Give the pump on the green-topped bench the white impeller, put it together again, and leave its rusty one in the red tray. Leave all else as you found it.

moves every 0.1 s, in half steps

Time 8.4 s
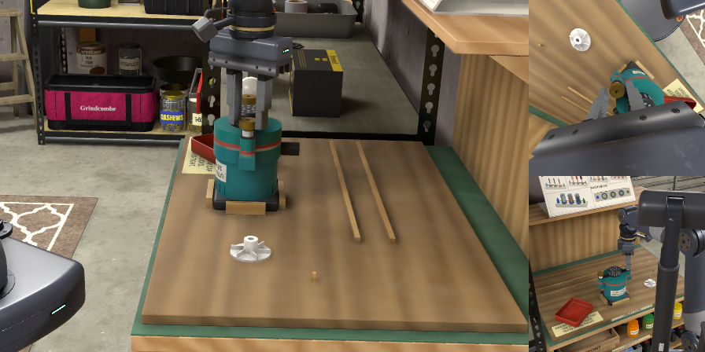C520 R498587550500600500420500560035e414519540

R499500498500610500500
R497498499500610500500
R497498499499612498500
R497498499497610499500
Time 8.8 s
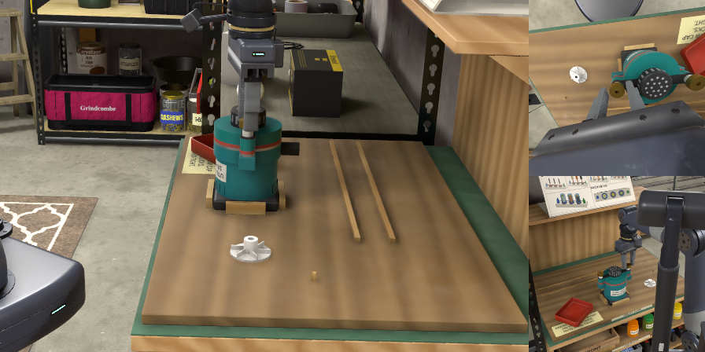C520 R498587550500600500491500600035e414519539

R499498498498610501500
R499500498500610500500
R499500498499610498500
R497498499499610498500
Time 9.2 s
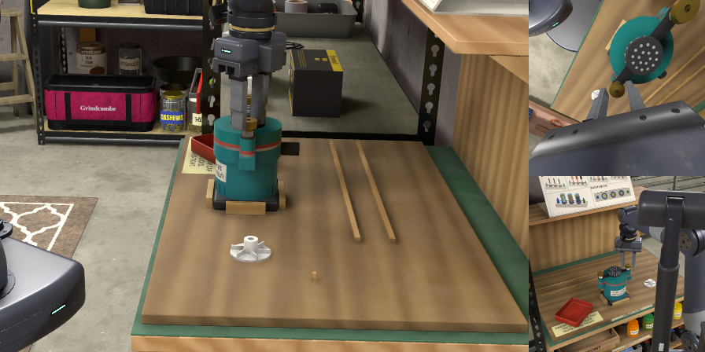C520 R498587550500600500567500574035e415519540

R497498499500610500500
R499500498500610500500
R499500498499612498500
R497498499499610498500
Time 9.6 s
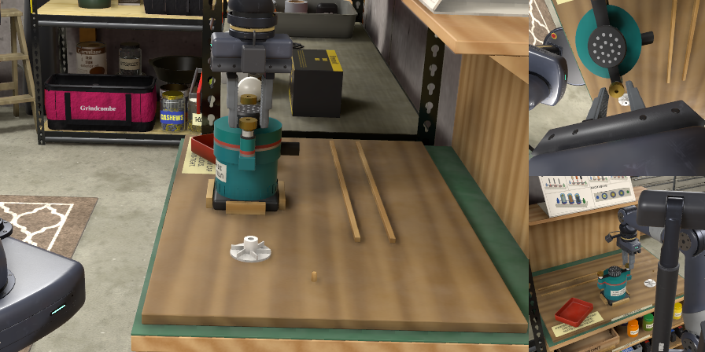C520 R498587550500600500600500500035e415519539

R497498499500610500500
R499500498500610500500
R499500498498610501500
R497498499497610499500
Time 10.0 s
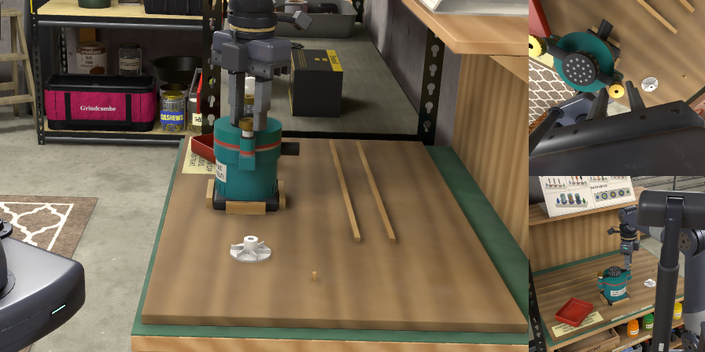C520 R498587550499600500568500426035e415519539

R498498501499604498500
R497498499500564500500
R499500498500522500500
hold
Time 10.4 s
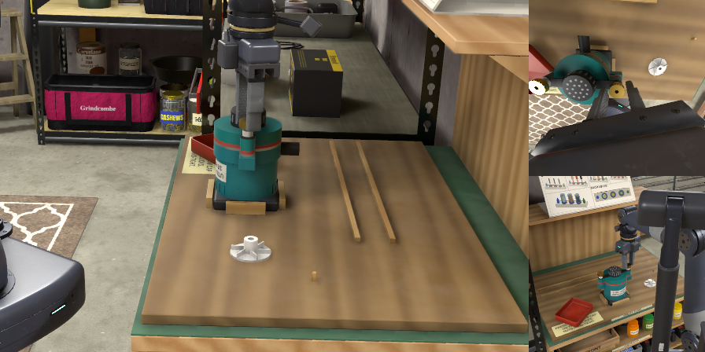C520 R498587550500600500535500406035e415519540

R497498499500500500483
hold
R499498498
hold
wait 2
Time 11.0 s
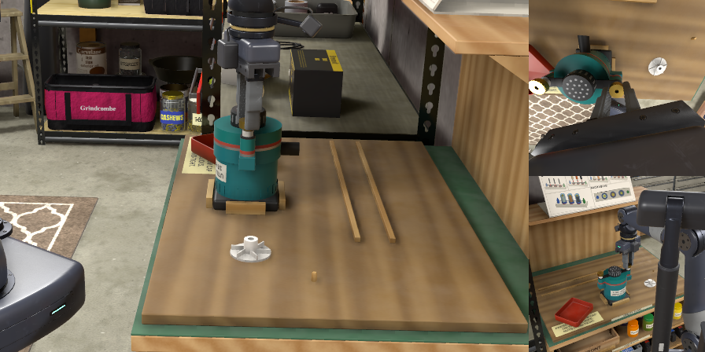C520 R498587550500600500535500406025e415519540

R499498498500454500490
R499498498502408499500
R499498498502392499500
R499498498503390501500
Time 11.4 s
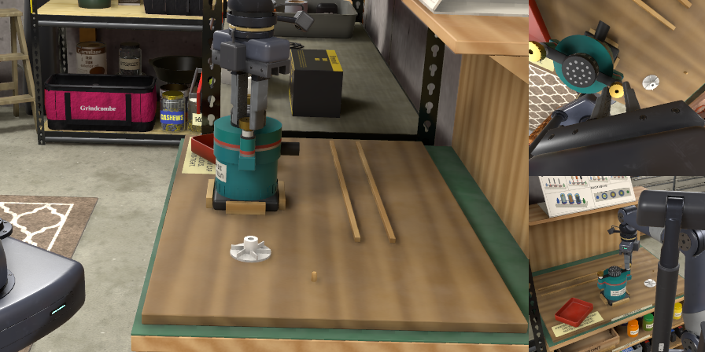C520 R498587550500600500578500437025e414519540

R499498498501390502500
R499498498501388502500
R497498499501390502500
R497498499501390502500
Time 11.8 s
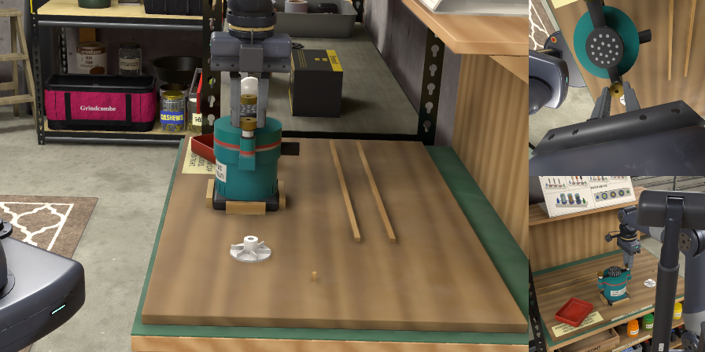C520 R498587550501600500599500515025e414519540

R497498499501390502500
R497498499501390502500
R497498499501390502500
R497498499501388502500
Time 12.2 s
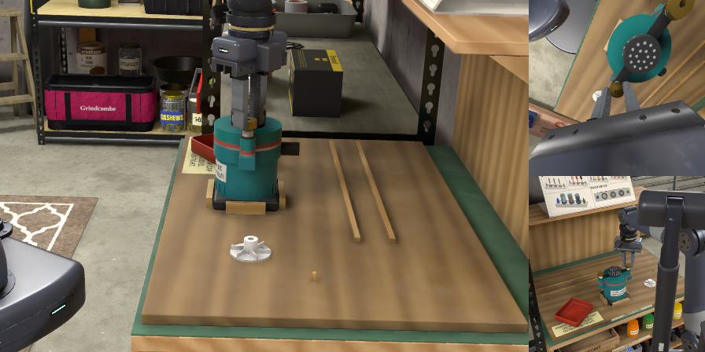C520 R498587550501600500555500583025e414519539

R497498499501390502500
R497498499501390502500
R497498499501390502500
R497498499501390502500
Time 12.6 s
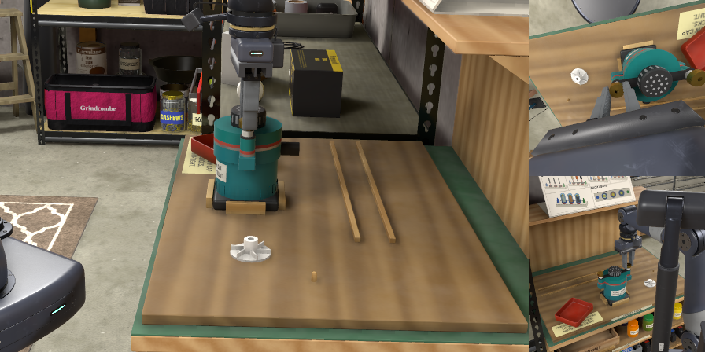C520 R498587550500600500476500597025e414519540

R497498499503388501500
R497498499503390501500
R499498498503390501500
R499498498501388502500
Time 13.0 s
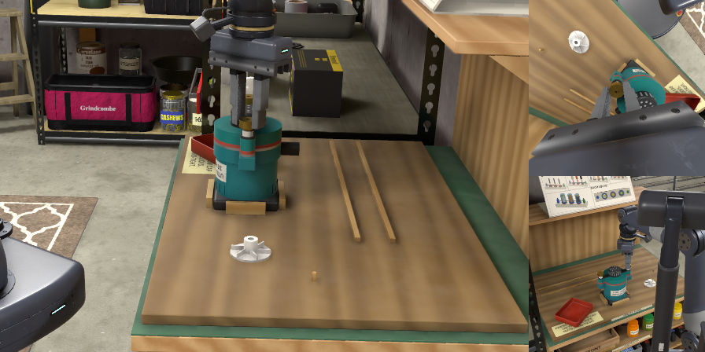C520 R498587550500600500412500548025e414519540

R499498498501390502500
R499498498501390502500
R499498498501390502500
R499498498501390502500
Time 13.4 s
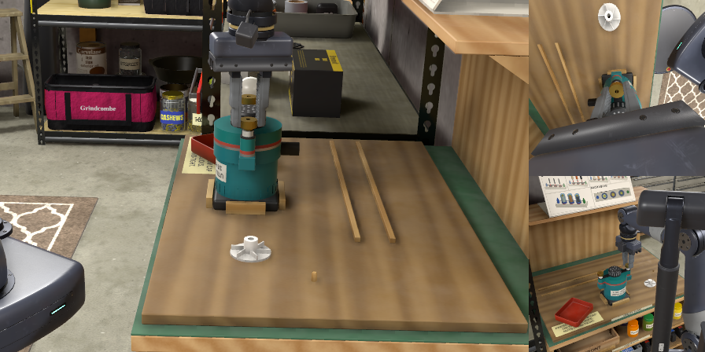C520 R498587550500600500403500477025e414519540

R499498498501390502500
R499498498500390500500
R499498498502388499500
R499498498502396499510
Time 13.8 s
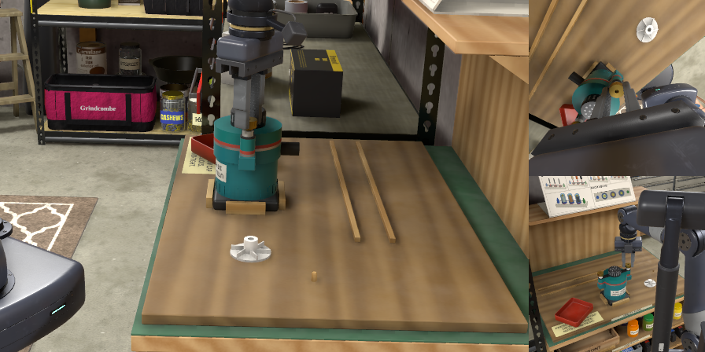C520 R498587550500600500460500408025e415519540

R499498498502436499500
R497498499500478500500
hold
hold
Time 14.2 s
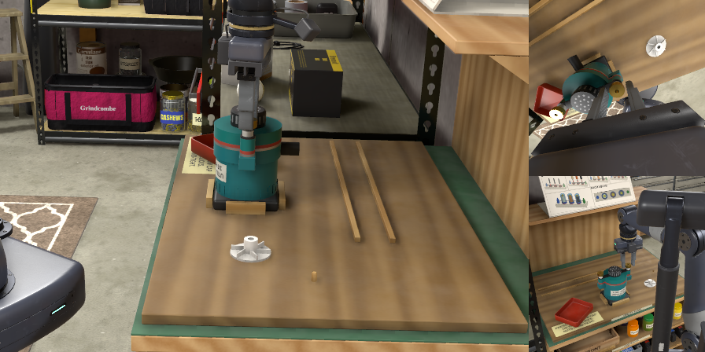C520 R498586550500600500488500401035e414519540

hold
R499500498500546500500
R499500498500592500500
R499498498500608500500
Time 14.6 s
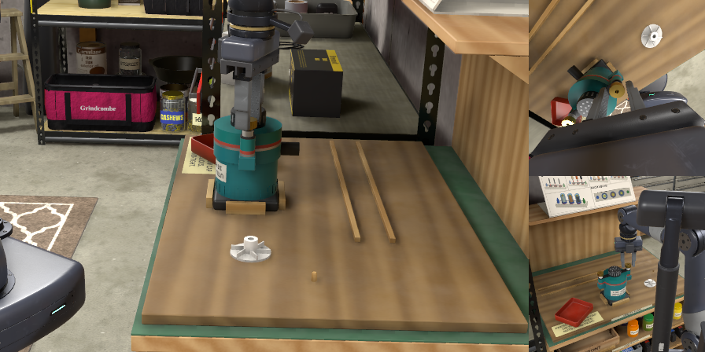C520 R498587550500600500455500411035e415519540

R497498499499608498500
R497498499499610498500
R497498499500610500500
R499500498500610500500
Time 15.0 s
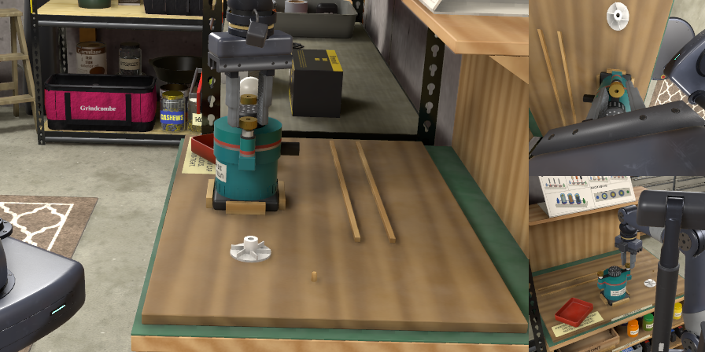C520 R498586550500600500404500471035e414519539

R499500498498612501500
R499500498498610501500
R499498498500610500500
R497498499499610498500
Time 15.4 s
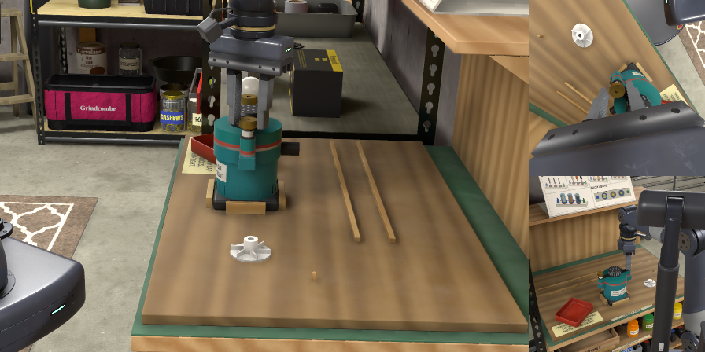C520 R498587550500600500415500552035e415519539

R497498499499610498500
R497500499500610500500
R499500498500610500500
R499498498498612501500
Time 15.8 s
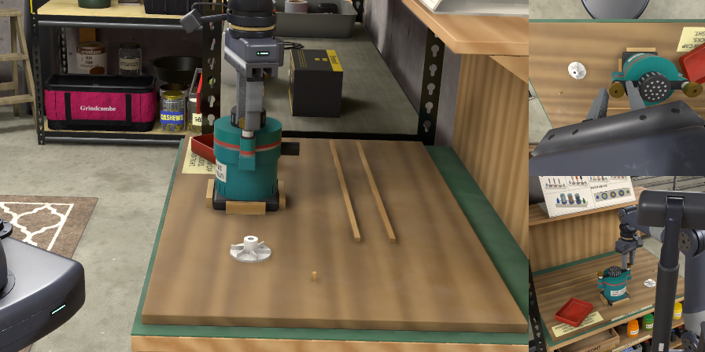C520 R498587550500600500470500595035e414519539

R497498499498610501500
R497500499499610498500
R497500499499610498500
R499498498500610500500
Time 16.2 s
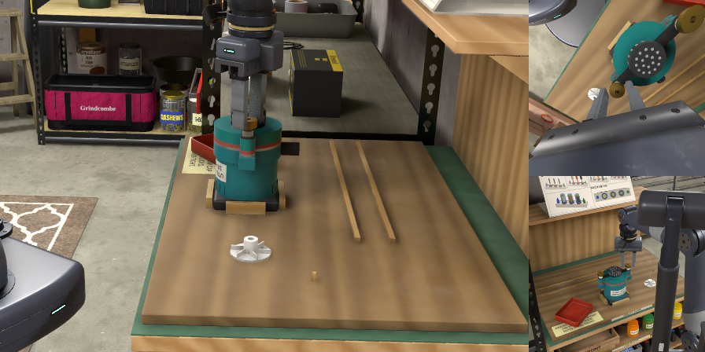C520 R498587550500600500559500581035e414519540

R499498498500610500500
R499498498499610498500
R497498499499610498500
R497500499500610500500
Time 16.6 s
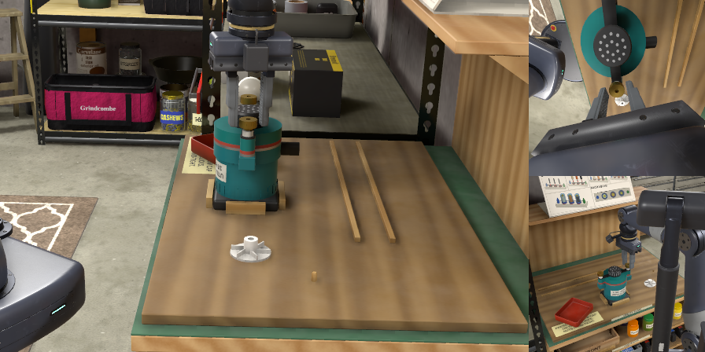C520 R498586550500600500599500511035e414519539

R499500498500610500500
R499498498498610501500
R497498499497610499500
R497500499499610498500
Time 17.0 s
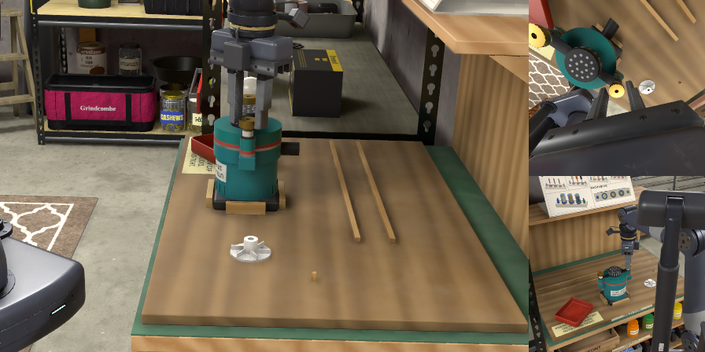C520 R498586550500600500576500435035e415519540

R499498498499602498500
R499498498500564500500
hold
hold
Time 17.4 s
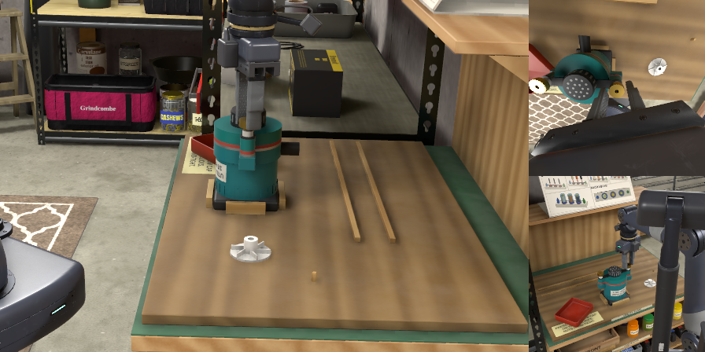C520 R498586550500600500535500406035e415519539

R497500499500500500483
hold
R499498498
hold
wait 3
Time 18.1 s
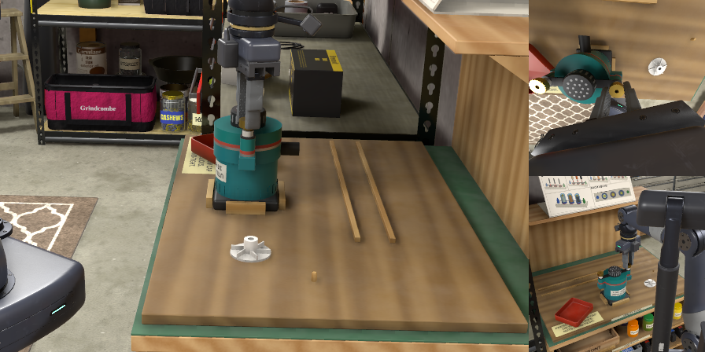C520 R498586550500600500535500406026e415519539

hold
hold
hold
R499498498500454500490
R499498498500408500500
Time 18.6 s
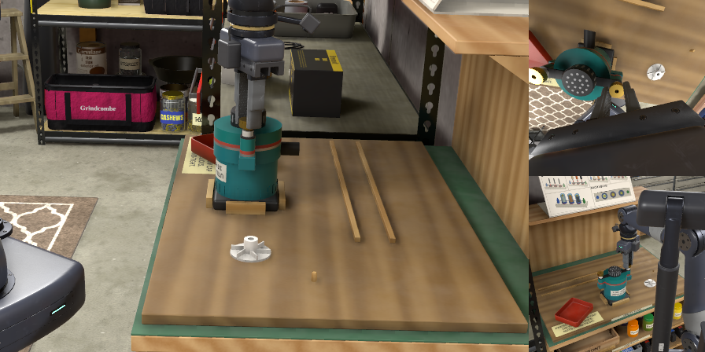C520 R498586550500600500556500417025e415519540

R499498498502392499500
R499498498503390501500
R499498498503390501500
R499498498501390502500
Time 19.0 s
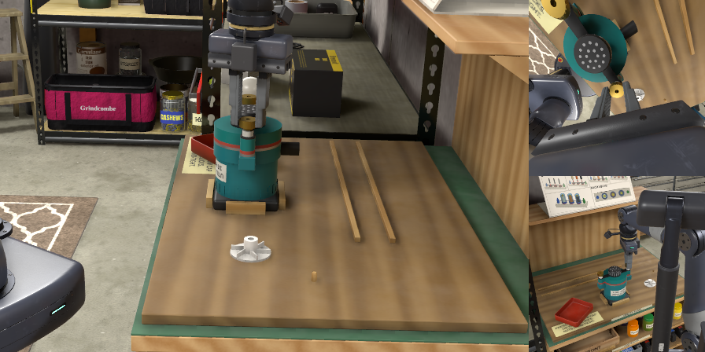C520 R498586550500600500599500485025e414519540

R499498498501390502500
R499498498501388502500
R497498499501388502500
R497498499501390502500
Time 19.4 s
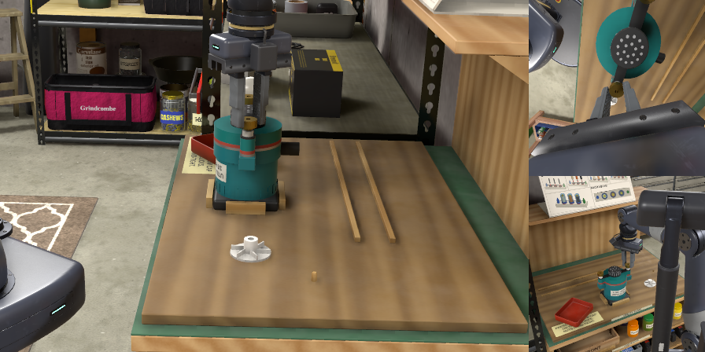C520 R498586550500600500578500563025e414519540

R499498498501390502500
R499498498501390502500
R499498498501390502500
R499498498501390502500
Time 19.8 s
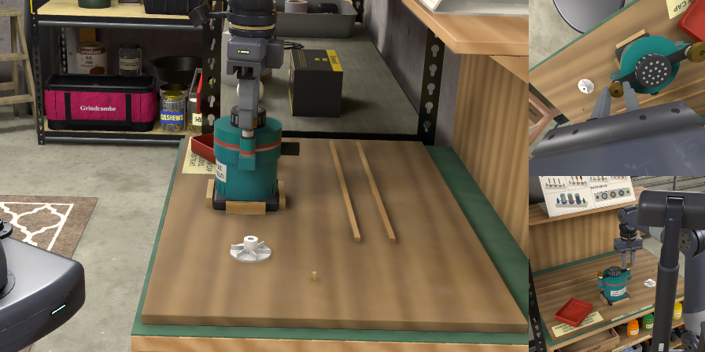C520 R498586550500600500506500600025e415519540

R499498498503388501500
R499498498503390501500
R499498498503390501500
R499498498503390501500
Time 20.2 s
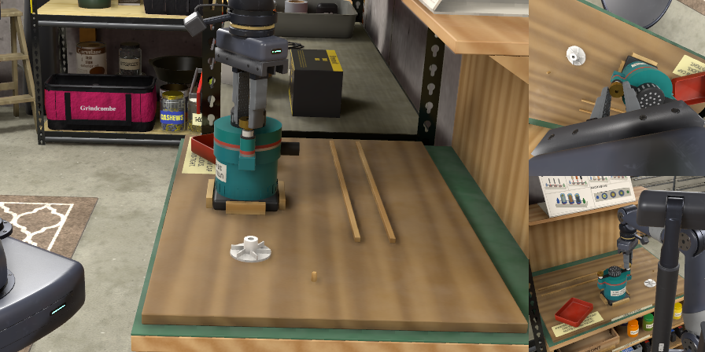C520 R498586550500600500431500572025e415519540

R499498498503390501500
R499498498503390501500
R499498498503390501500
R499498498503390501500
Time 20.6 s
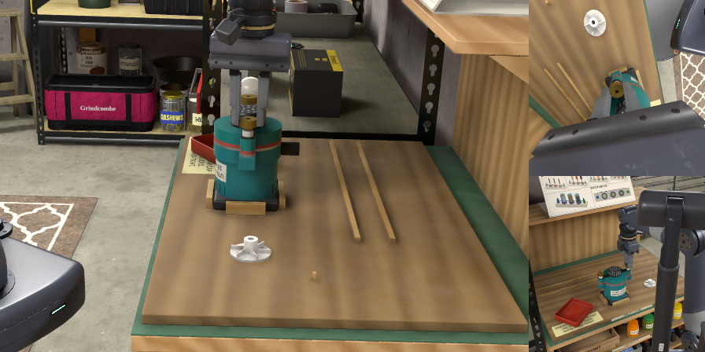C520 R498586550500600500400500498025e414519540

R499498498501390502500
R499498498500390500500
R499498498500390500500
R499498498501390502500
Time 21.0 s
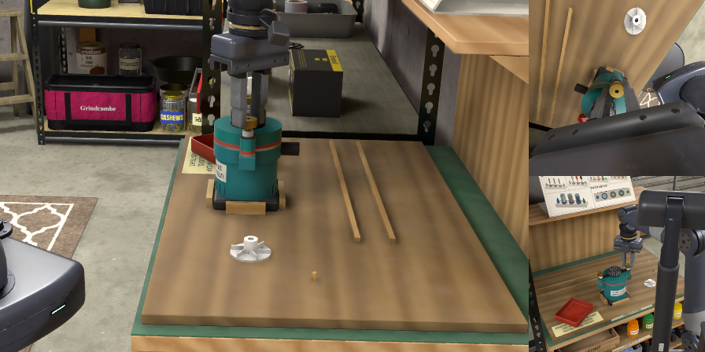C520 R498586550500600500434500425025e414519540

R499498498501390502500
R499498498502396499510
R499498498502436499509
R497498499500476500500
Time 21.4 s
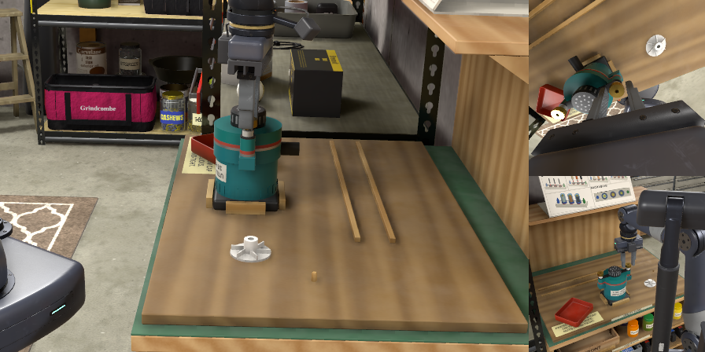C520 R498586550500600500486500401034e414519539

R497500499
hold
hold
hold
R499498498500548500500
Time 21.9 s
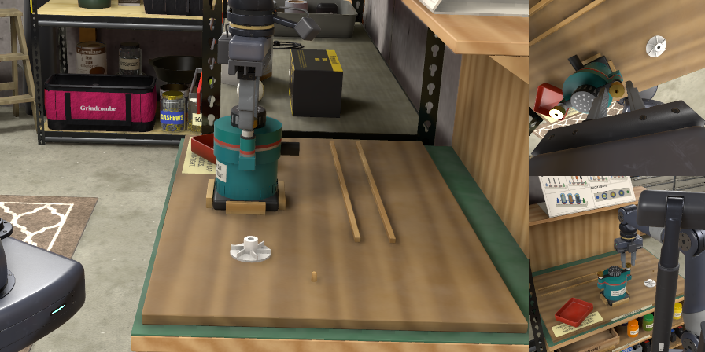C520 R498586550500600500488500401034e414519540

R499498498500594500500
R497500499500608500500
R497500499500610500500
R497498499497610499500
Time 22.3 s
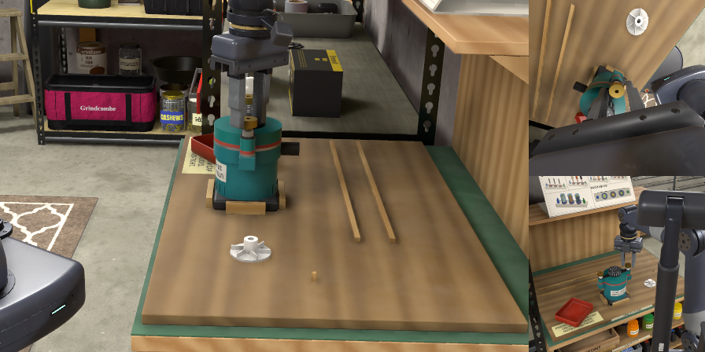C520 R498586550500600500423500436034e414519539

R499498498497610499500
R499498498500610500500
R499498498500608500500
R497500499500610500500
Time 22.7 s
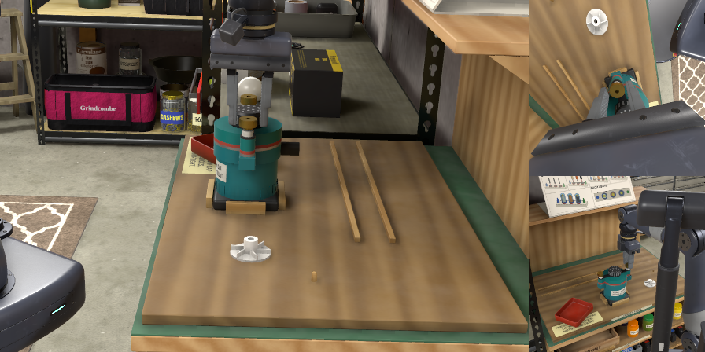C520 R498586550500600500401500513034e415519539

R497500499499610498500
R499498498497610499500
R499498498500610500500
R497500499500610500500
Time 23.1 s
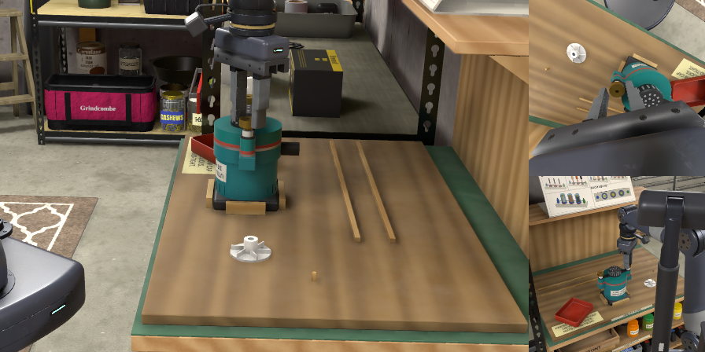C520 R498586550500600500443500582034e414519539

R497498499500610500500
R498498501500610500500
R499500498500610500500
R499500498497610499500
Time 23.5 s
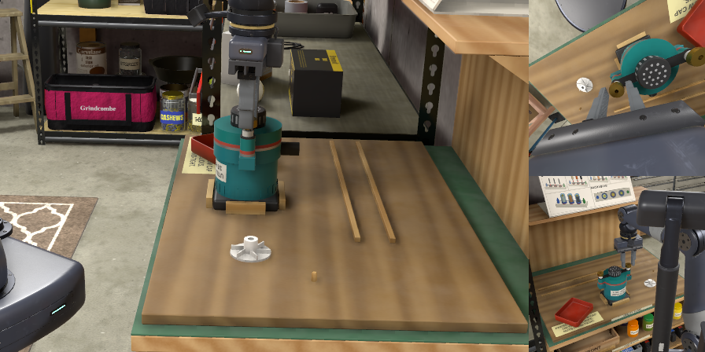C520 R498586550500600500522500597034e415519539

R499498498497608499500
R497498499500610500500
R497498499500612500500
R497500499499610498500
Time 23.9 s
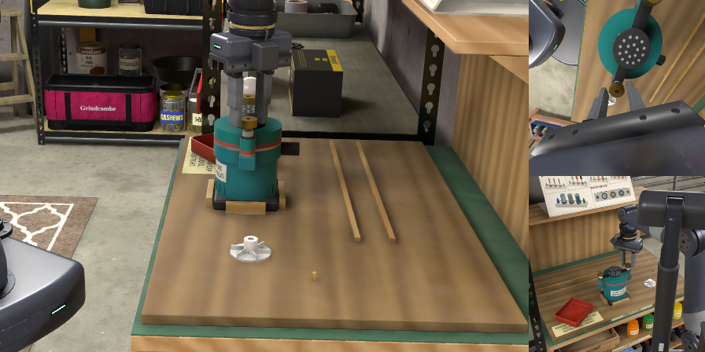C520 R498586550500600500587500550034e415519540

R499500498499610498500
R499498498500610500500
R499498498500610500500
R497498499499610498500
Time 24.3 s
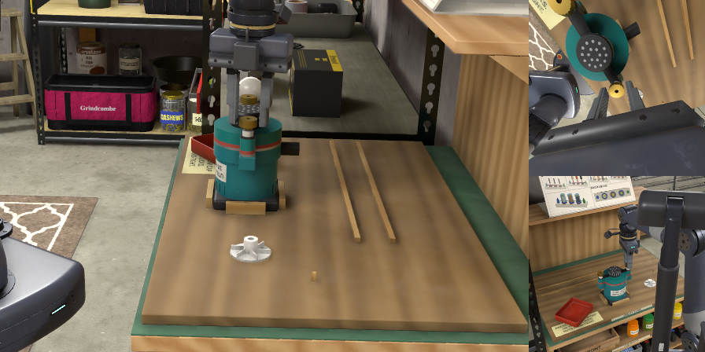C520 R498586550500600500595500470034e415519539

R497498499497610499500
R497500499498610501500
R499500498500604500500
R499498498500564500500
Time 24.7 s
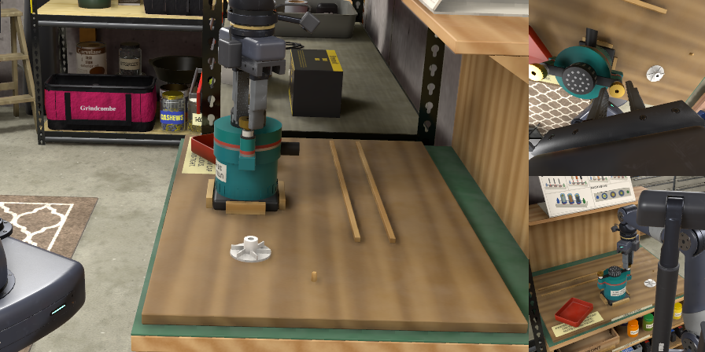C520 R498586550500600500544500410034e415519540

R497498499500522500500
hold
R499500498499500498483
hold
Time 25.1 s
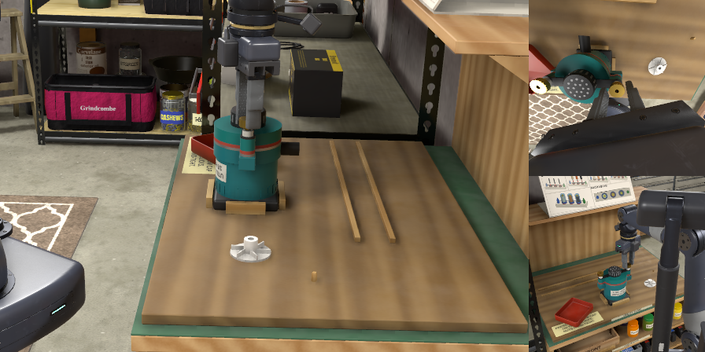C520 R498586550500600500534500406030e415519540

hold
hold
hold
hold
R497498499500454500500
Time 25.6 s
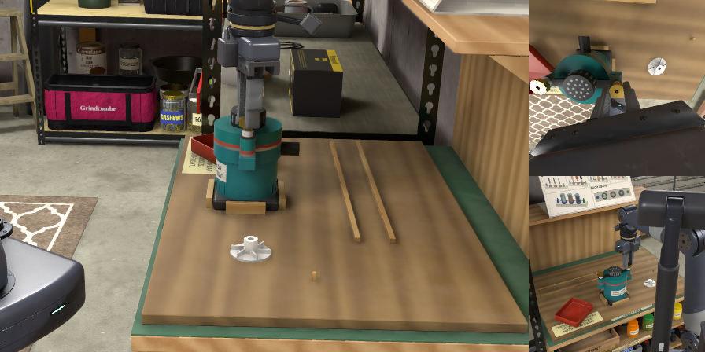C520 R498586550500600500534500406025e415519540

R497498499503408501500
R497498499503390501500
R497498499503388501500
R499498498501390502500
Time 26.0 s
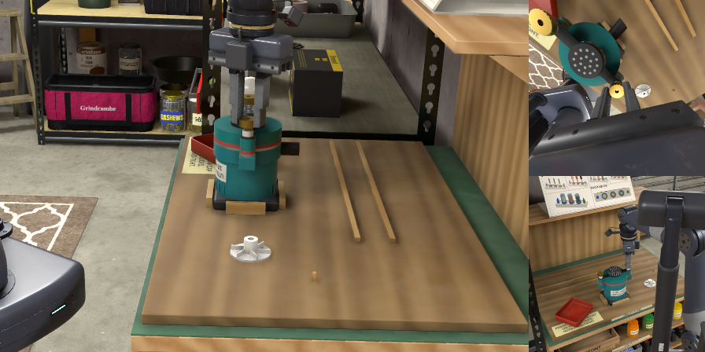C520 R498586550500600500594500465025e414519540

R499498498501390502500
R499498498503390501500
R499498498503390501500
R499498498501390502500
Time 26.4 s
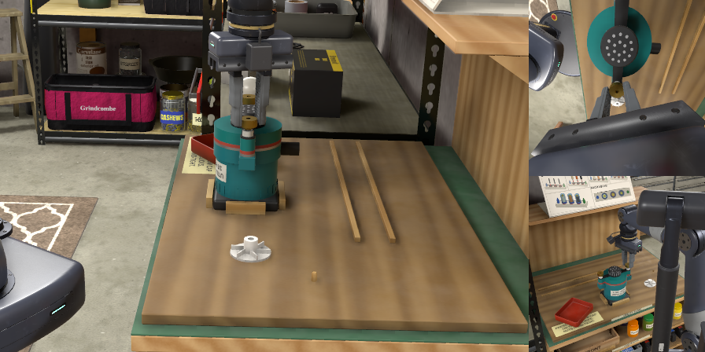C520 R498586550500600500590500545025e414519539

R499498498501388502500
R499498498501388502500
R499498498500390500500
R499498498500390500500
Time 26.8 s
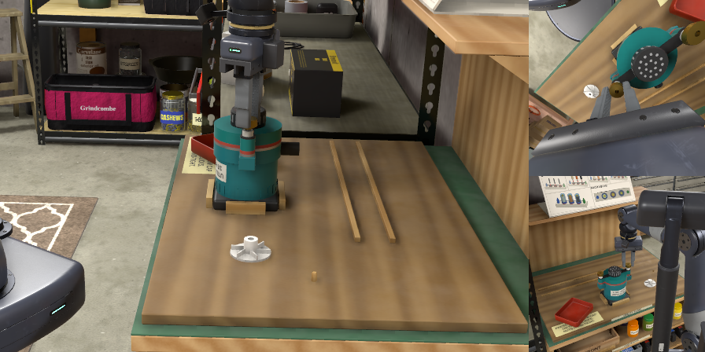C520 R498586550500600500527500596025e414519540

R499498498500388500500
R499498498503390501500
R499498498503390501500
R499498498502390499500
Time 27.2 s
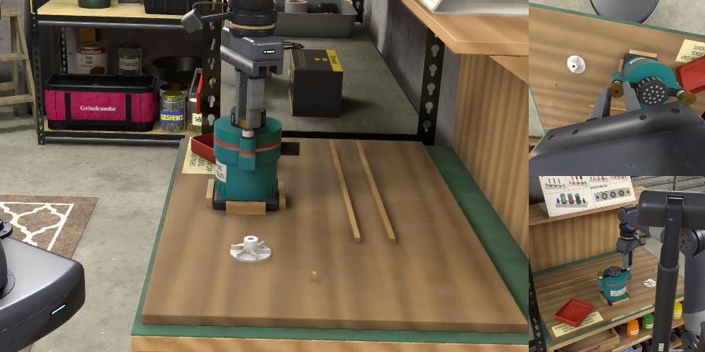C520 R498586550500600500447500585025e415519540

R499498498502390499500
R499498498503390501500
R499498498501390502500
R499498498501390502500
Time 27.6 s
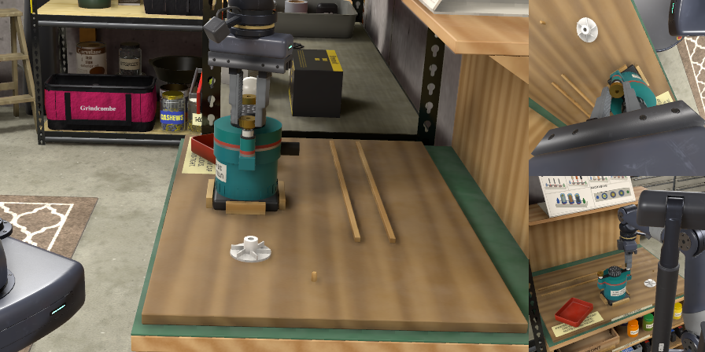C520 R498586550500600500402500518025e415519540

R497498499503388501500
R497498499503390501500
R497498499501390502500
R497498499500390500500
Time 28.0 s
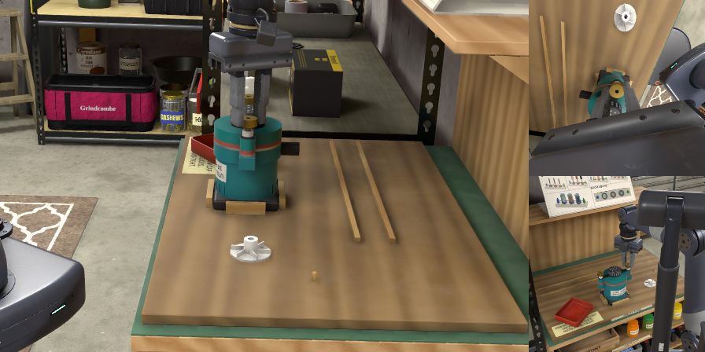C520 R498586550500600500420500440025e414519539

R497498499501390502500
R497498499501390502500
R497498499503398501510
R497498499502436499509
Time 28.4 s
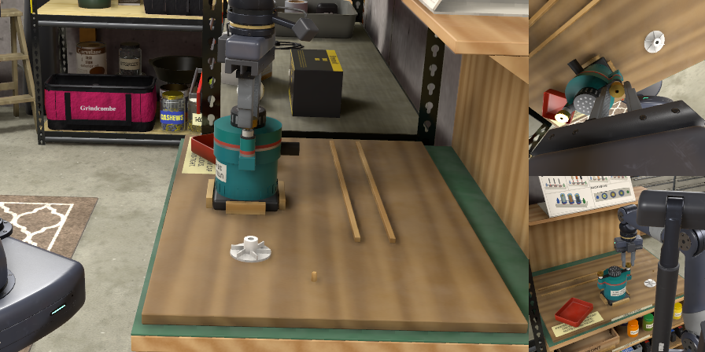C520 R498586550500600500484500401032e415519539

R499498498500476500500
R499498498
hold
hold
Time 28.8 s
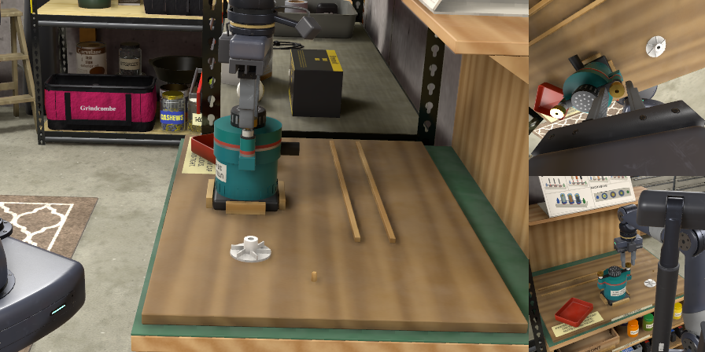C520 R498586550500600500489500401034e415519540

R497498499500544500500
R497498499500586500500
R499500498499602498500
R499500498499602498500
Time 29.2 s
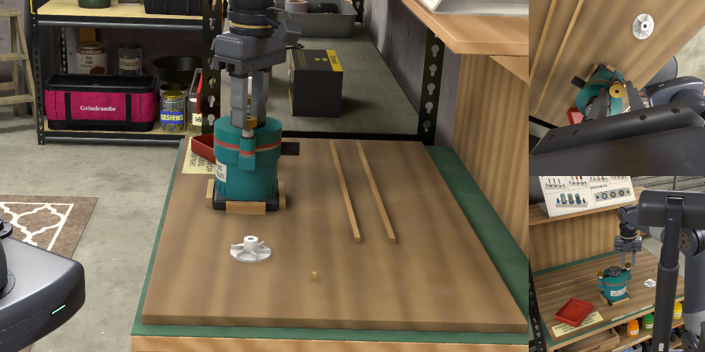C520 R498586550500600500434500425034e414519539

R497498499500602500500
R497498499500602500500
R499500498498602501500
R499500498498602501500
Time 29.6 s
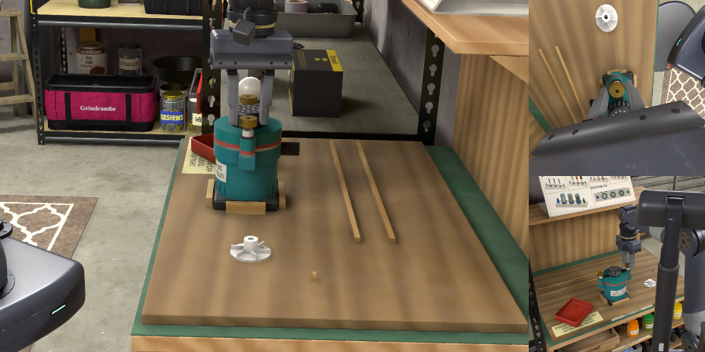C520 R498586550500600500400500492034e415519539

R497500499499604498500
R497498499499602498500
R497498499500602500500
R499500498500602500500
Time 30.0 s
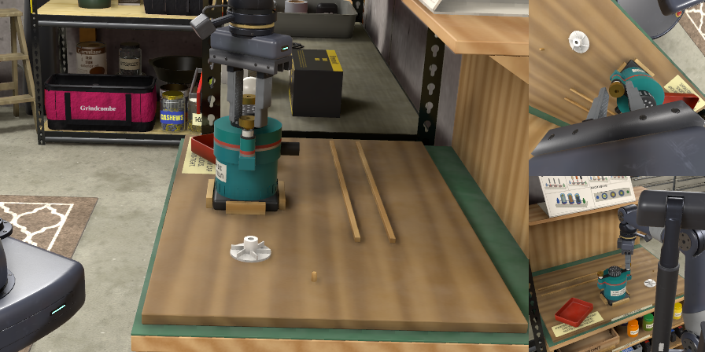C520 R498586550500600500423500564034e414519539

R499500498500602500500
R499498498500602500500
R497498499498604501500
R497500499498596501500
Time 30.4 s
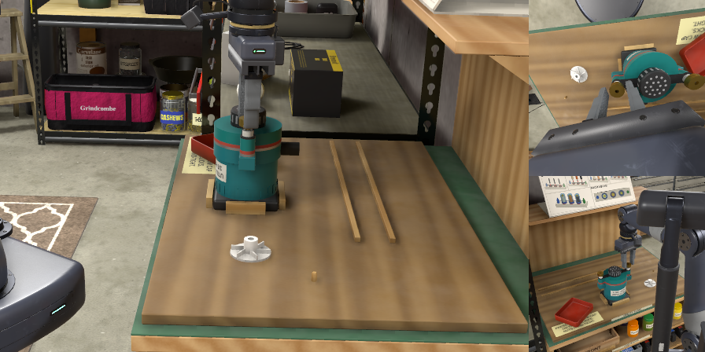C520 R498586550499600500489500599034e415519539

R499500498499560498500
R499498498500522500500
R497498499
R497500499500500500483
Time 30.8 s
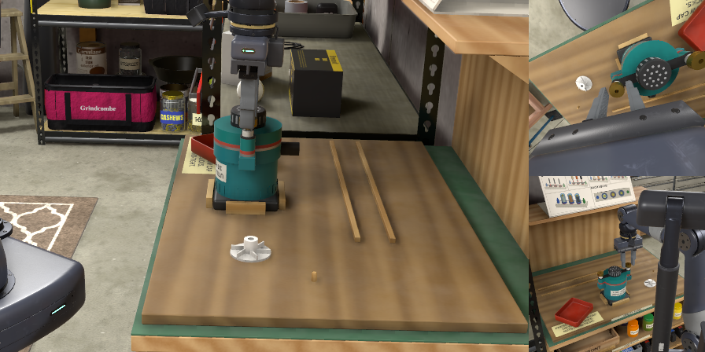C520 R498586550499600500507500600034e415519540

hold
R499498498
hold
hold
hold
